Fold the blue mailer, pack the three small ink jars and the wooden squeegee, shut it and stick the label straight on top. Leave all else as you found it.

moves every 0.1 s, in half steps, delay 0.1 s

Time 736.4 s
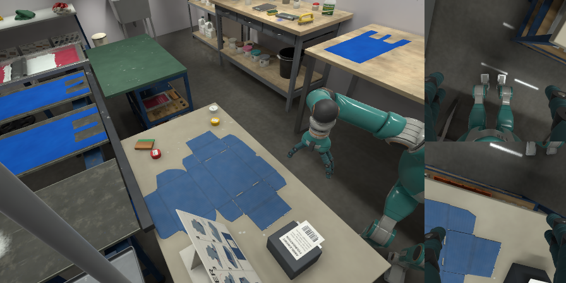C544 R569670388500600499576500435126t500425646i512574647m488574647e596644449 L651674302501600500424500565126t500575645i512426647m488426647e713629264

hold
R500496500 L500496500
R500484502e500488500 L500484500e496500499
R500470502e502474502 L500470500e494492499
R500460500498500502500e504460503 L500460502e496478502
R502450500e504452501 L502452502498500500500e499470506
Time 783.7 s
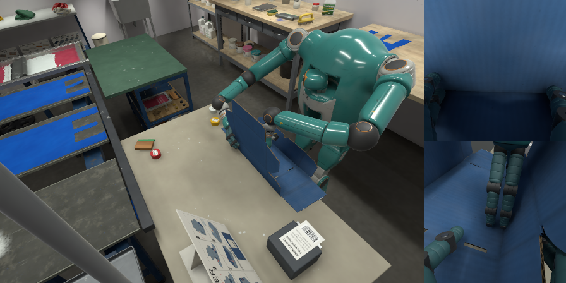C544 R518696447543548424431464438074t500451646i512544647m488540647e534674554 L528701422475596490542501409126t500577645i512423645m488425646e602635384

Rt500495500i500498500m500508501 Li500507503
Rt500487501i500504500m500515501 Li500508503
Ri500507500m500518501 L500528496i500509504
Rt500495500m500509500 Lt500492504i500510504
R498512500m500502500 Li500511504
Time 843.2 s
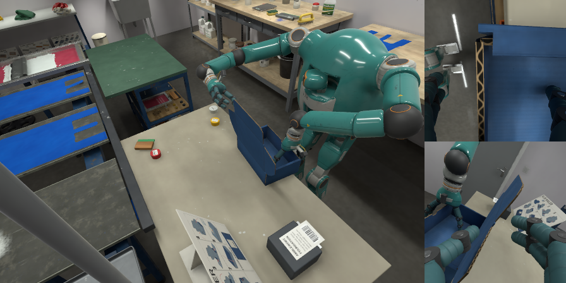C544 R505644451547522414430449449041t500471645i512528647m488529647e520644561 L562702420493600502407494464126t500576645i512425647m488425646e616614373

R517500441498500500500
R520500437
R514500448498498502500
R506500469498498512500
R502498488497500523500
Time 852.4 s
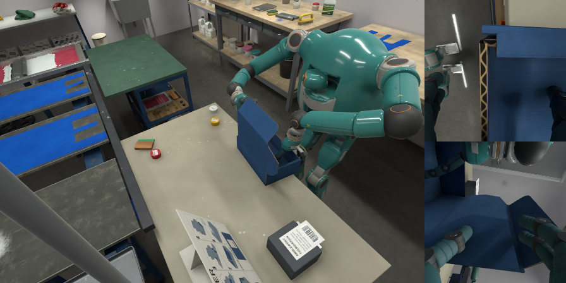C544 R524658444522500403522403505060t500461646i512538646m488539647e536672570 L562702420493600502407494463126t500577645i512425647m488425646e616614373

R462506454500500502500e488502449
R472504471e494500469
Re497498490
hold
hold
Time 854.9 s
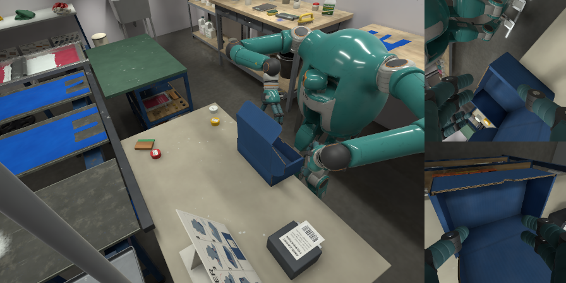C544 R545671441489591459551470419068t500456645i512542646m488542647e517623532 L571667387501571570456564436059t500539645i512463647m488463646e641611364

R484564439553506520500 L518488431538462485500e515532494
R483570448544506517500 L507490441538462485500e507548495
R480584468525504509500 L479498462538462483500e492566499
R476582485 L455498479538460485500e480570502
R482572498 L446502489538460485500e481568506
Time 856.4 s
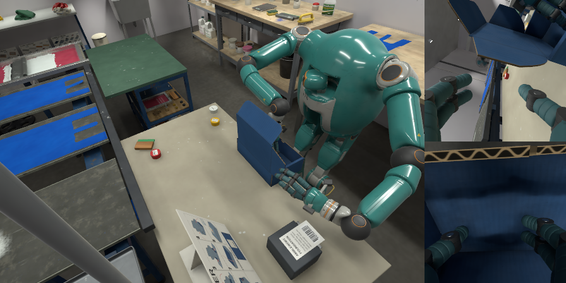C544 R538697430476597490549503413068t500456645i512542646m488542647e526630507 L539662366432501573520597517060t500539645i512462647m488462646e638652370

L477504527500502500500e486520514
L481500541500504500500e492524515
L483504542500504500500e492526515
L489502524e497516508
Le498504502
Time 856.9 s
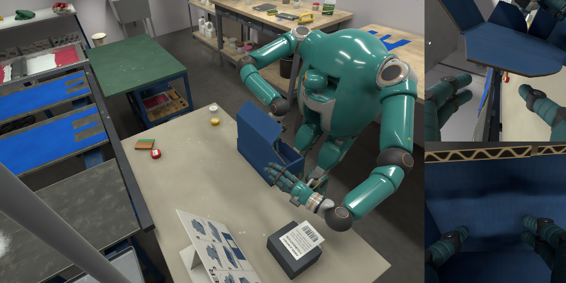C544 R538698430476597490549503413068t500456645i512542646m488542647e526630507 L532663375434501575520597516060t500539645i512462647m488462646e631658374

hold
L502500500
hold
hold
R502500502 L502500502
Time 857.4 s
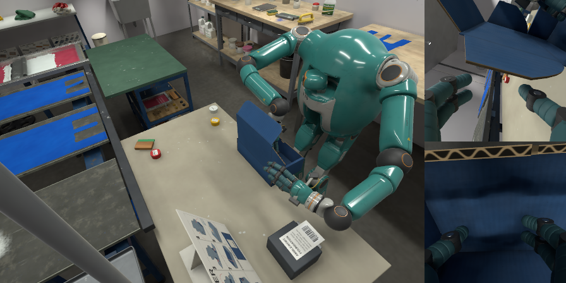C544 R538698430476597490549503413068t500456645i512542646m488542647e526630507 L532663375434501575520597516060t500539645i512462647m488462646e632659374

R502500504
hold
hold
L500502500
R500504500
R500510500
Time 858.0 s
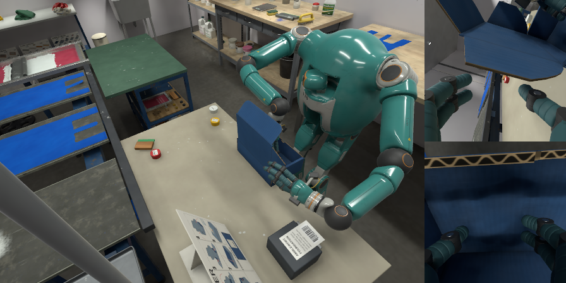C544 R538698431476597490549503413068t500456645i512542646m488542647e526630507 L533663375434501575521597516060t500539645i512462647m488462646e632659374

R500514500
R500514500
R500518500
R498522502
R499524504i500503502
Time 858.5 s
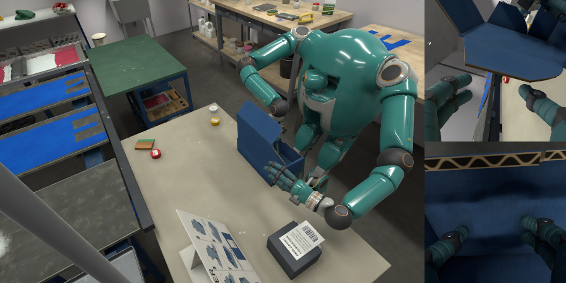C544 R539699430477597488549501413067t500456645i512540645m488542647e526632507 L533663375434501575520597516060t500539645i512462647m488462646e632659374

R499528504
R499528504i500504503
R499530506i500505504
Rt500501500i500506504
hold
Ri500507505
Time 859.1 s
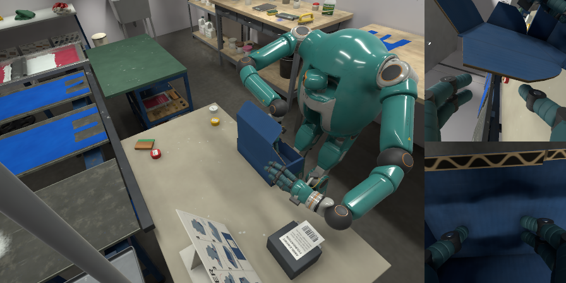C544 R539700430478597487549499413067t500456645i512539644m488542647e526632508 L533663375434502575521596516060t500539645i512462647m488462646e632659375

Ri500508505
hold
R499532504i500509504 L514488496500498500500
Ri500510504 L538476495500494502500e560520493
Ri500511504 L548476498500494504500e568526495
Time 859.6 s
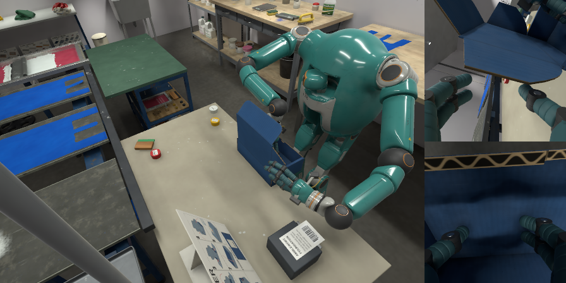C544 R539699430479597486549498413066t500457645i512539646m488542647e526632509 L535661375433502574520597516060t500539645i512462647m488462646e638661374

Ri500512504 L543484507
Ri500513503 L541492519500504502500
Ri500514503 L546496532500508500500
Ri500515503 L543496539499510504500
R499532504i500515503 L534496542493510509500t500499500
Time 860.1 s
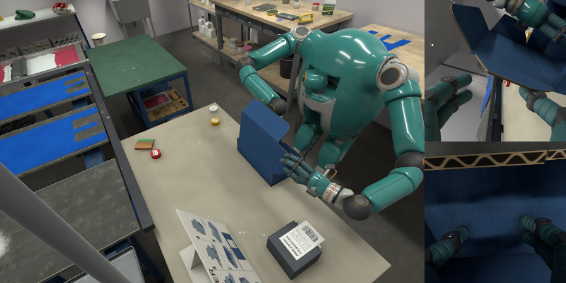C544 R539699430479597486550498413066t500457645i512539646m488542647e525632509 L549658381434501575519597515060t500540645i512462647m488462646e653665374

Ri500516503 L522498546488508516500
R499530504 L512498547483508524500e515514508
Ri500517502 L500500544479504529500
Ri500517502 L489502542479502527500
L481502539479502527500
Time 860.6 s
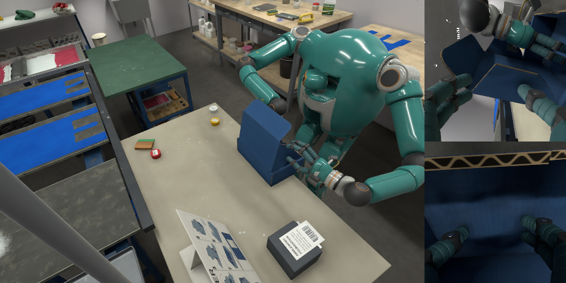C544 R539699431478597486549498413067t500457645i512540647m488542647e525632509 L553658393438500578502600501059t500538645i512462647m488462646e657669376

Ri500517502 L474502534481500525500t500502501
L461504527486500520500
Ri500518501 L448504523490500513500
L441504511495500507500
L437504500
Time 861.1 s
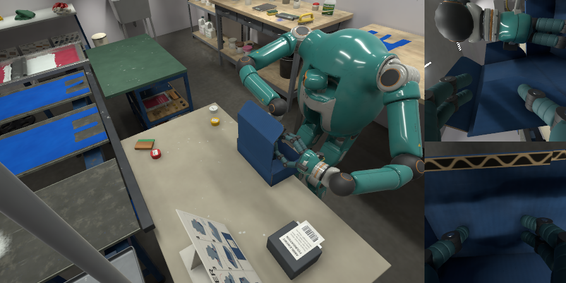C544 R539699431478597486549499413067t500457645i512541647m488542647e525632509 L543658402438501579481597484060t500539646i512462647m488462646e646673379

R500532500i500518501 L455504496
L481502494e486492498
Ri500518501 L495502495
hold
Lt500501499
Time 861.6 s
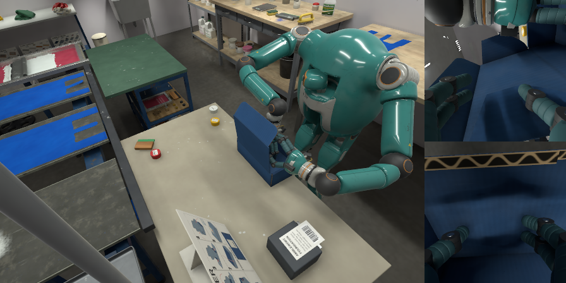C544 R538699431478597486549499413067t500457645i512542646m488542647e525632509 L536658402438501579481597484060t500539646i512462647m488462646e641672380

hold
R502526500509498505500 L506502497
R508512497511492505500i500518501 L533502506
R511498495510486503500 L558502515
R511492493506488503500 L573500521500500502500
R497488490503492510500i500506500 L573498523498500500500e576504498
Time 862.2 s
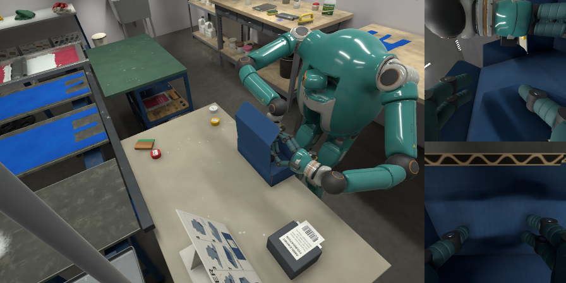C544 R539699430479597488555501416073t500457645i512552648m488542647e525632508 L543659404438501578481597484060t500540645i512462647m488462646e649674380

R476492485496496517500i500489500 L556500515494500497500e562490492
R459500479491500521500i500485499 L541502505487498492500t500500501e549476486
R451502476489502524500i500486499 L539504493474496483500t500499500e551448469
R450500474489502522500i500492499 L544504482463492474500t500499500e557418457
R455502475494500513500 L550506480456490469500e557400457
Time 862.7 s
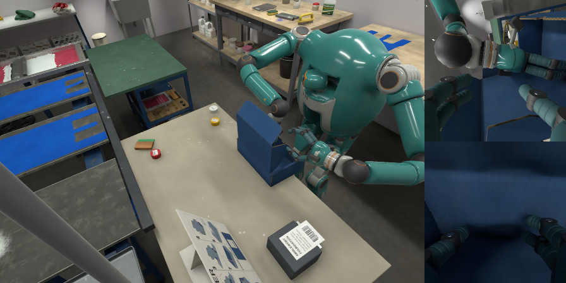C544 R530696425463591481556506417069t500457645i512544647m488542647e527629505 L559658406436519575490594468060t500540645i512462647m488462646e670663373

R457504477 L550506480452490470500e550388462
R455504479498500500500 L550506482452492470500
R457504479 L550506482454492468500
R457502477 L548504482454490468500
R457504477 L548506482452490468500
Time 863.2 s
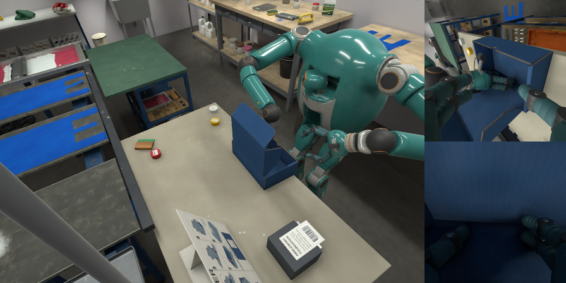C544 R518696418459589479556506417068t500457645i512542647m488542647e528630503 L574660401443566549520569431060t500539645i512462647m488462646e680631366

R457504477 L548508484452490468500
R457504477 L548508484452490470500
R457502479 L548508482452490470500
R464502482 L546508482454490470500
R480502488 L540506485460492473500
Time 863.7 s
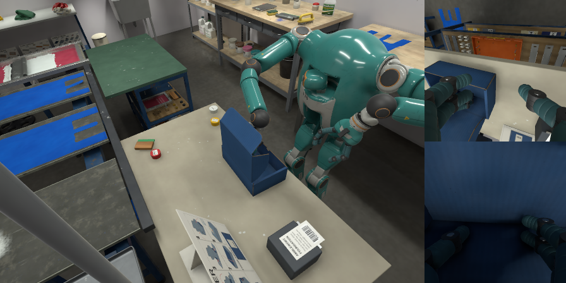C544 R507697412460589479556506417068t500457645i512542647m488542647e531631499 L587663395462592511541527413060t500539645i512462647m488462646e679616366

L531506490469494478500
L517504494482496488500
hold
hold
hold
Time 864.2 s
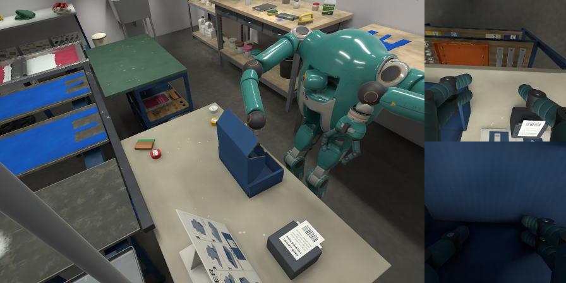C544 R505696411459589479556506417068t500457645i512542647m488542647e532631497 L594664392477596487548499412060t500539645i512462647m488462646e672617364

R517486510501500496500
R534468518505500489500
R536464518504500487500e489470511
R534468516506500487500
R543454521508500485500 L500502500
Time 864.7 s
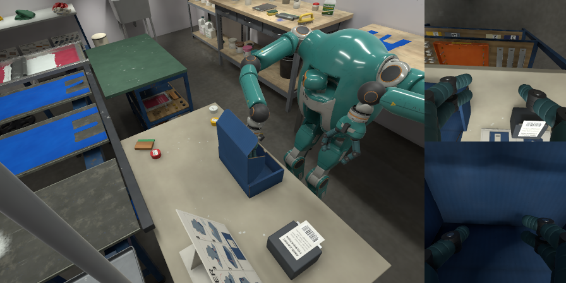C544 R511690414466592481556504417068t500457645i512542647m488542647e530627500 L594663392477597487547500412060t500539645i512462647m488462646e672617364

R558440529512498480500
R565422534508498483500
R563418536505500491500
R534440546
R501472558500502500500
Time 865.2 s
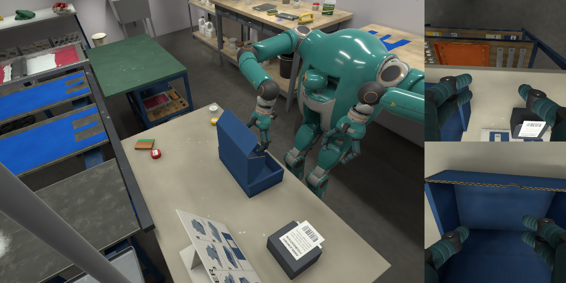C544 R526672423476596487557503418068t500457645i512542647m488542647e527617504 L594664392477597487547500412060t500539645i512462647m488462646e672617364

R472496584498504500500e462492583
R453506607498504502500
R447510620498504502500
R447510620496504502500
R447510620497504504500
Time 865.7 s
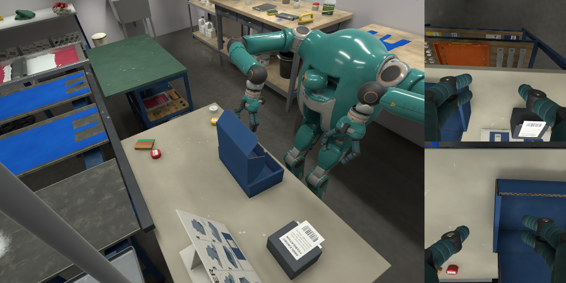C544 R514671453474595485554502416068t500457645i512542647m488542647e516616537 L594664392477597487547500412060t500539645i512462647m488462646e672617364

R445510620497504504500e500494629
R445510620497504504500
R445512620499504504500
R446518616498504502500
R451522607496504502500
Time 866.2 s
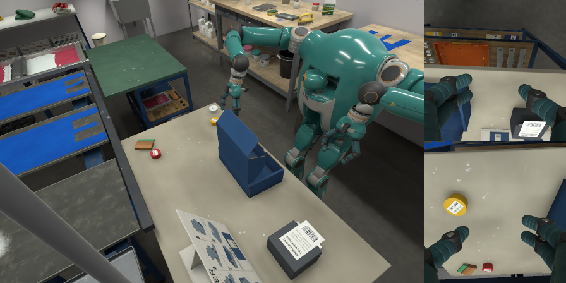C544 R499675486469594483551501414068t500457645i512542647m488542647e520615572 L594664392477597487547500412060t500539645i512462647m488462646e672617364

R460520586497504504500
R472516562
R484510532
R495504511
hold
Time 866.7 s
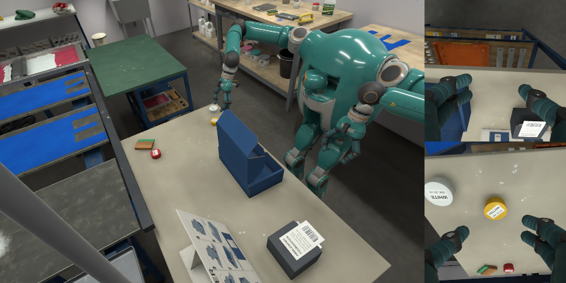C544 R492678500468593481550500413068t500457645i512542647m488542647e526614585 L594664392477597487547500412060t500539645i512462647m488462646e672617364

hold
R496522497
R491546493e493516489
R489558493
R487556494
R487552494
